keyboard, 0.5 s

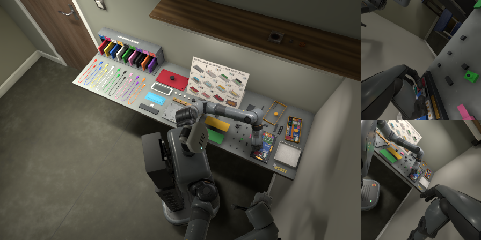R 236 1124 159, 1 97 -24, 50 21 84, 96, tips 17 -13 122, 29 106 123, 6 107 125, -18 107 121. L 371 1467 575, 39 90 -20, 32 7 94, 7, tips 17 -28 108, 25 -61 110, 6 -44 66, -13 -42 58. Base. Camera 2304, -7 88 47, 100 8 0

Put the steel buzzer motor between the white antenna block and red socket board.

L> d1 f3 s1 x7 thumb 0 1 1 index 0 -1 1 middle 0 0 3 ring 0 1 2
